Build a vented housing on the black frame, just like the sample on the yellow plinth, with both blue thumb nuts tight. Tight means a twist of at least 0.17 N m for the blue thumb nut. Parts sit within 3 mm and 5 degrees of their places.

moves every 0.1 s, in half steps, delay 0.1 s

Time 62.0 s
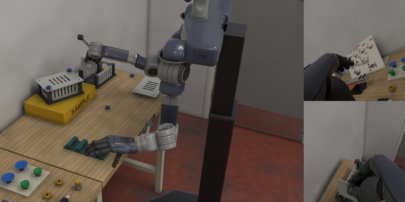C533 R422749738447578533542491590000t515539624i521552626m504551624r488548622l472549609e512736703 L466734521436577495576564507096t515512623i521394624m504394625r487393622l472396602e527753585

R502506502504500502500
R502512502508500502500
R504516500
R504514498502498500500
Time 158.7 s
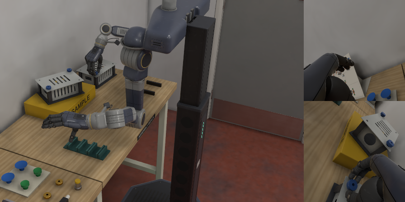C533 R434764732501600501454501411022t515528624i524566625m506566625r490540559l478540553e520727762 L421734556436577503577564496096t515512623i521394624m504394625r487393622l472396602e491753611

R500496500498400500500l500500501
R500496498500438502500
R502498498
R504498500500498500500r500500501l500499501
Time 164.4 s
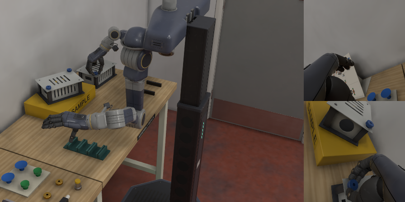C533 R434764732501600500404501470016t516532623i524563624m506565625r490540561l479540556e530734757 L421734556436577504577564496096t515512623i521394624m504394625r487393622l472396602e491753611

R500498502502608500500t500513496i499494499r500500497l500500498
R500498502502608500500
R502498502502608500500t500513496l500500498e437516461
R502500502502608500500i499495498r499501498
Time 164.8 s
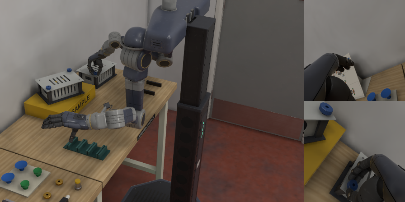C533 R434764731500600499409501540016t516532624i524563625m506565625r491540558l479540553e527743744 L421734556436577504577564496096t515512623i521394624m504394625r487393622l472396602e491753611

R500498504502608500500e406488479
R502498502502584500500t500506498i499497499m500496498r500501500
R504498502502538500500t500501500i500500501m500501500r501499501l500500501
R504498504500484500500t500499500i500502501m500502500
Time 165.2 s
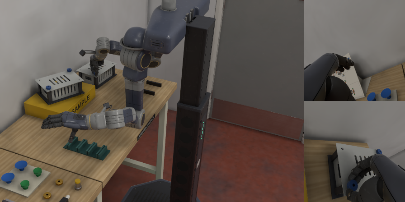C533 R434764731500600500463500593017t516531624i524563625m506565625r490541557l479540552e510742739 L421734556436577503577564496096t515512623i521394624m504394625r487393622l472396602e491753611

R506498504500432500500t500499500i500502500m500502500e560510519
R506500502500400500500
R504500502500390500500m500499500e584502525
R502500500498390500500m500499500
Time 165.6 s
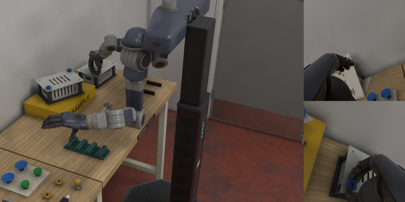C533 R434764732501600500421501562022t516529624i524566625m506567625r491540558l479540553e520744741 L421734556436577504576564496096t515512623i521394624m504394625r487393622l472396602e491754611

R502498498498390502500e553472551
R502498498498390502500
R502498500498390502500
R502498500498390502500
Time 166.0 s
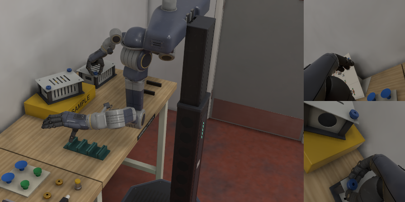C533 R434765732502600501400502495021t516530624i524566625m506566625r491540558l479540553e531738752 L421734556436577504577564496096t515512623i521394624m504394625r487393622l472396602e491753611

R502496502498390502500
R502496500496390502500
R500496500496392502500
R500496498498392502500i500498500
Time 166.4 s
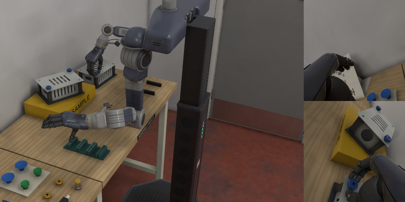C533 R434765732501600501445502417022t516530624i524567625m506567625r491540558l479540553e523726764 L421734556436577503577564496096t515512623i521394624m504394625r487393622l472396602e491753611

R500496498498392502500
R500496500498418500500i500499500e422454497
R500496500498462500500
hold
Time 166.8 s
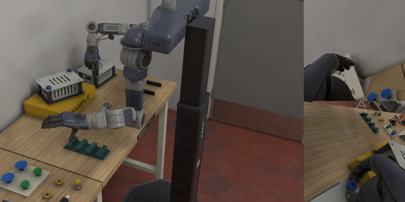C533 R434764732500600500509500400021t516530624i524565626m506566625r491540558l479540553e504716765 L421734556436577503577564496096t515512623i521394624m504394625r487393622l472396602e491753611

hold
hold
hold
Rt499502500i500497500m500496500r499500508l500499507
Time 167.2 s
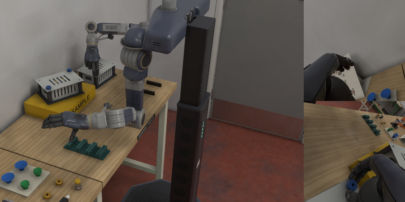C533 R434764732500600500510500401021t516530624i524565625m506566625r491540558l479540553e503715765 L421734556436577503576564496096t515512623i521394624m504394625r487393622l472396602e491753611

R504500500502510500500m500498500
R504500500502548500500t500509498i499495499m500496499r499501504l500500503
R504502500500586500500t502515495i499493497m500494497r500501498l501501497
R504500500500604502500l501501497e594548497
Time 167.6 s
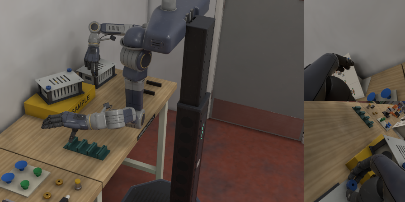C533 R434764732501600501485501401018t514531624i524563625m506565625r490540564l478539558e507717766 L421734556436577504577564496096t515512623i521394624m504394625r487393622l472396602e491753611

R504500500500608502500t503514496i499492498m500493497r500500497l501501498
R504500498500608500500m499492497r500500497l500500498
R502500498500606500500t502514496i498491498m499491497l500500498
R502500498502606500500r500500497l500500498
